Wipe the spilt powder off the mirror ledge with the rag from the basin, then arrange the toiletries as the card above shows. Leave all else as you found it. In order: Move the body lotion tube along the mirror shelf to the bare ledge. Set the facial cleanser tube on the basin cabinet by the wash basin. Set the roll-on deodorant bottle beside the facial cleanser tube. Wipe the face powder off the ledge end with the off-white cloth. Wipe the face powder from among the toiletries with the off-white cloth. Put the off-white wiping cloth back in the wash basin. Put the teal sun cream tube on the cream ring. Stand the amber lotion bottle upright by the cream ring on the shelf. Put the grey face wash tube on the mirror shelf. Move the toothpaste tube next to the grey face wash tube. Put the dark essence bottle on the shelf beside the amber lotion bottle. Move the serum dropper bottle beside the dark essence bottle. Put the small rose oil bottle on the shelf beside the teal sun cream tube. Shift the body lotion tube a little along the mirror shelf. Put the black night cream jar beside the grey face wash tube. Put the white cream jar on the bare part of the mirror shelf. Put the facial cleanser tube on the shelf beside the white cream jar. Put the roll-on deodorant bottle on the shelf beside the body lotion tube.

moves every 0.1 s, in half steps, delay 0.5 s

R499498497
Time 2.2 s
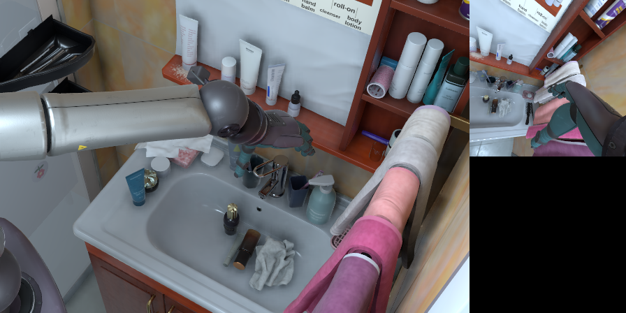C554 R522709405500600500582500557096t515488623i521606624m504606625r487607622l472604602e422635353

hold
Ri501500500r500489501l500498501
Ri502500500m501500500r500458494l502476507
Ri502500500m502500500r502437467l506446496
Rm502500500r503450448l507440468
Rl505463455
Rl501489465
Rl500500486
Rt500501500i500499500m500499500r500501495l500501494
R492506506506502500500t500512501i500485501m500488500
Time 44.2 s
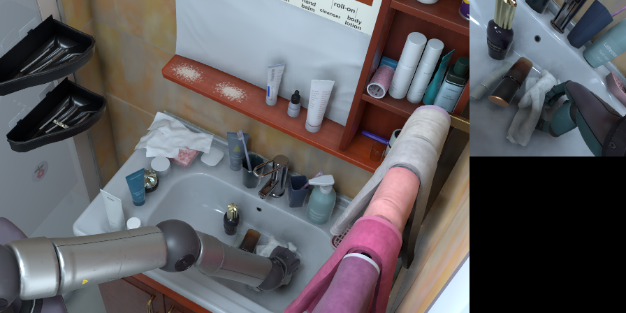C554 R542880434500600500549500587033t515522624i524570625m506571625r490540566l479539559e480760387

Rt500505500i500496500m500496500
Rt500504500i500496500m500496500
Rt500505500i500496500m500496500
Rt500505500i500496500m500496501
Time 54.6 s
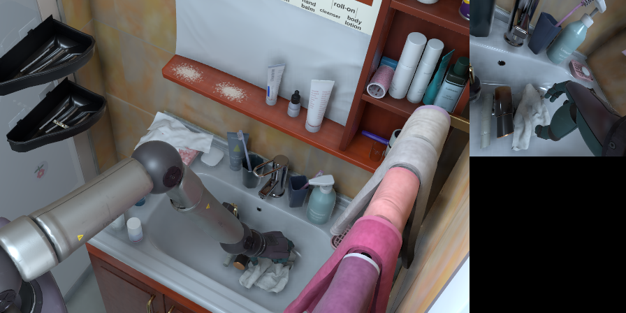C554 R536861436500600500590500543061t516509624i524585625m506585626r490540566l479539559e472731412

hold
R498500499
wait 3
R495520496
R489542496
R485562495
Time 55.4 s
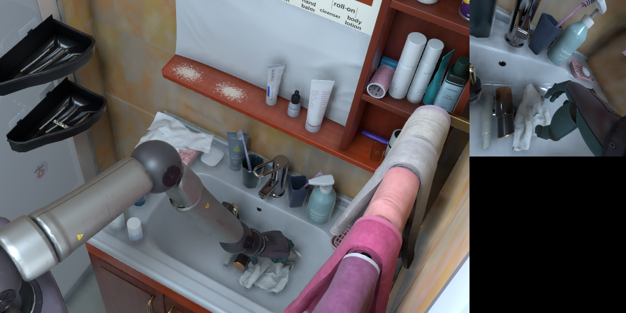C554 R536861436500600500590500543061t516509624i524585625m506585626r490540566l479539559e471731413

R486570498
R489568496
R493564496
R497556497
R499548497
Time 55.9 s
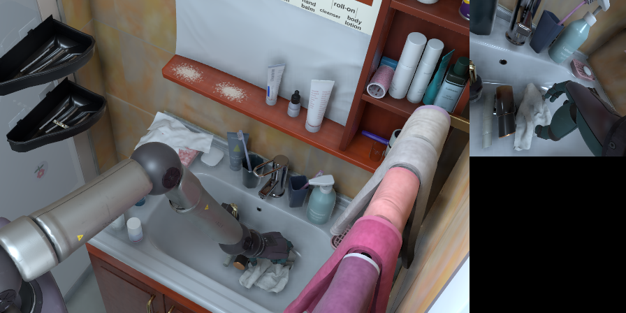C554 R535864436500600500590500543061t516509624i524585625m506585626r490540566l479539559e470736413

R499532497
hold
R499506497
hold
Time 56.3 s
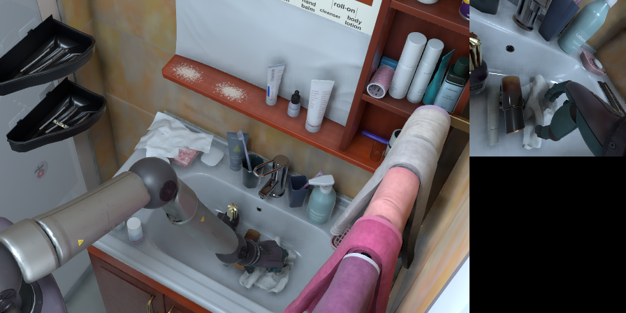C554 R533875436500600500590500544061t516509624i524585625m506585626r490540566l479539559e468747411

Rt499500500
Rm501500500
Rt499505500i500495500m501495500
Rm500495500
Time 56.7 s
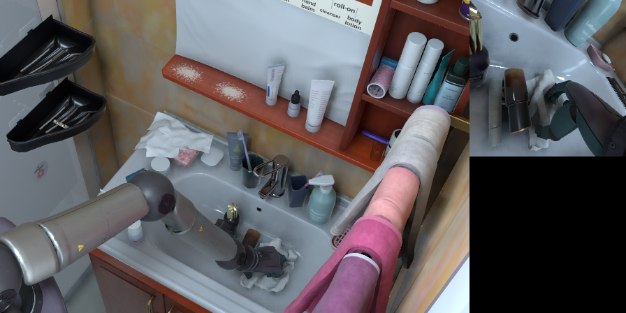C554 R533880436500600500590500543061t516509624i524585625m506585626r490540566l479539559e467752410

Rt500505500i500495500m500495500
Rt500505500i500495500m500495500
Ri500495500m500495500
Rt500504500i500495500m500495500
Rt500504500i500495500m500495500
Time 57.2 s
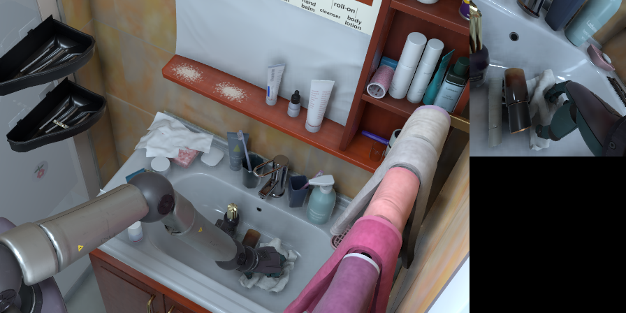C554 R533880436500600500590500543055t515512624i524582625m507581625r490540566l479539559e467752410

Rt500504500i500495500m500495500
Rt500504500i500495500m500495500
Rt500504500i500495500m500495500
Rt500504500i500495500m500495500
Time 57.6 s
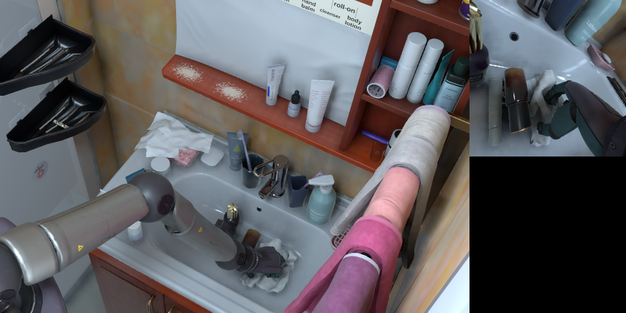C554 R533880436500600500590500543045t515516624i524576625m506575625r490540566l479539559e467752410

Rt500504500i500495500m500495500
Rt500504500i500495500m500495500
Rt500504500i500494500m500495500
Rt500504500i500494500m500495500
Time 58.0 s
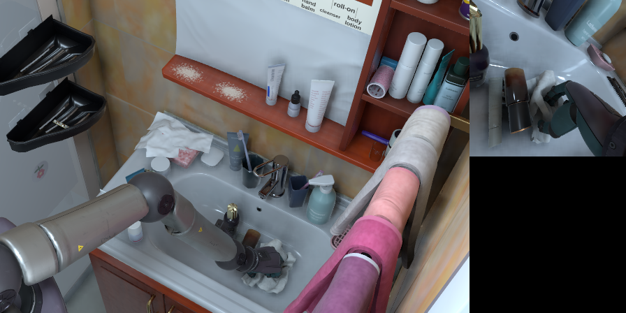C554 R533880436500600500590500543034t515520624i524570625m506569625r490540566l479539559e467752410

Rt500505500i500494500m500495500
Rt500505500i500494500m500495500
Rt500505500i500494500m500495500
Rt500505500i500494500m500495500
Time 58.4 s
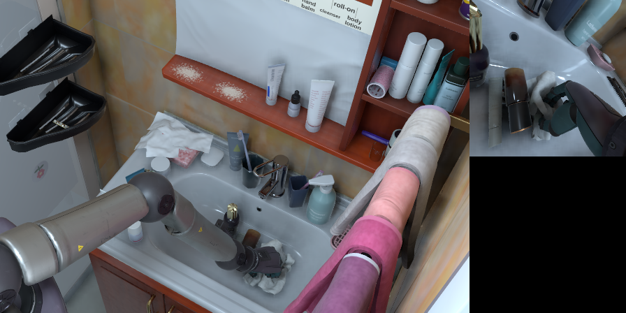C554 R533880436500600500590500543023t515525624i524564626m506563625r490540566l479539559e467752410

Rt500505500i499494500m500495500
Rt500505500i499493499m500495500
Rt500506500i500494499m500494500
Rt500507499i500495498m500494499
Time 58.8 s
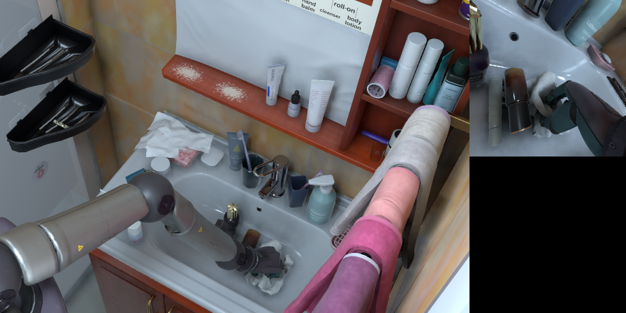C554 R533880436500600500590500543011t515530624i524556626m506557625r490540566l479539559e467752410

Rt501511497i498494498m499495497
Rt503528489i495487495m498487493r500500498l500500498
Rt506542478i493481490m497480487r500500497
Rt507545474i492478488m497478485l501500497
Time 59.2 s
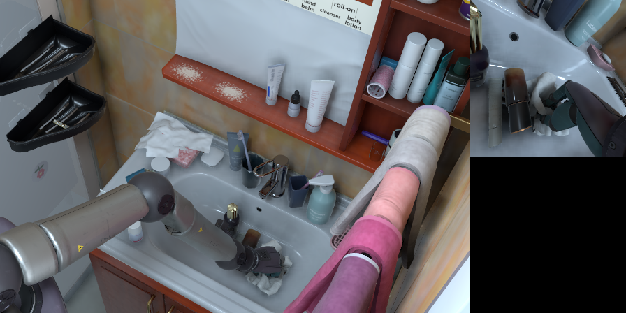C554 R533880436500600500590500543003t515533625i524550626m507552626r490540566l479539559e467752410

Rr500500497
Rr500500497l501501498
Rt507544474m497478485l500500498
R500496500t507545474m497477485r500500497l500500498
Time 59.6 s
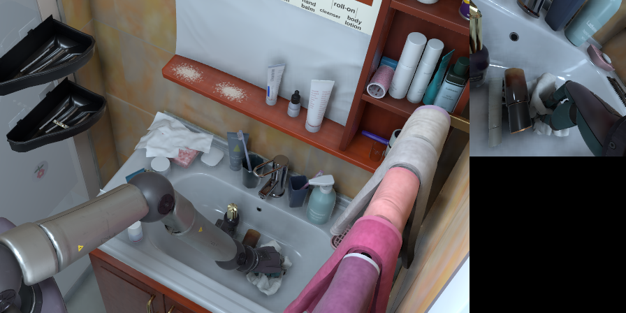C554 R533880436500600500590500543000t514535625i523548625m506551626r490540564l479539558e467752410

R503478505l500500498
R505456510r500501497l500501498
R510434516l500501498
R511420518
R513412519r499501499l500501499
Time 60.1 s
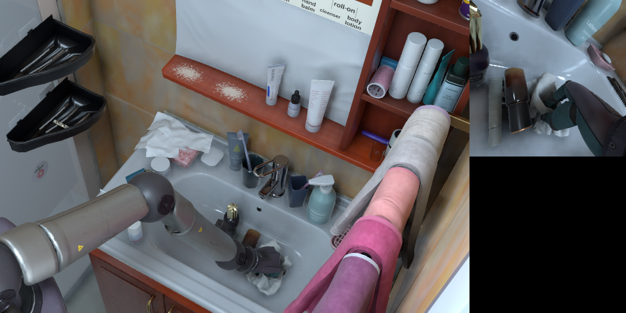C554 R533880436500600500590500543000t514536624i524548625m506551626r491540560l479540555e467752410

R512408521r499501499l500501499
R512408521
R512408521r500501499
R513416519
